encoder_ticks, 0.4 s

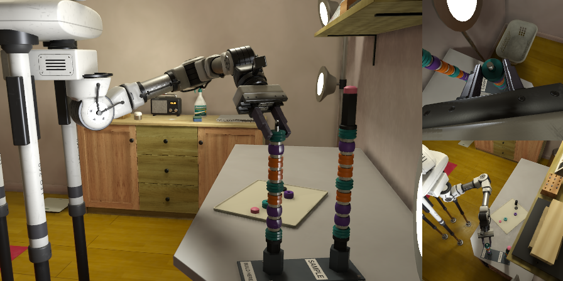R joints -35 105 79 109 82 48 -14, 729 -319 334, 30 -67 -67, -91 -42 1, 37. Torso joints 671. Base. Camera 583 -1172 499, 0 98 -21, 100 -1 -1
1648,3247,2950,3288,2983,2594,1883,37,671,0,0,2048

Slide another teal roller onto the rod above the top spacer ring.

1648,3247,2949,3288,2982,2595,1884,55,671,0,0,2048
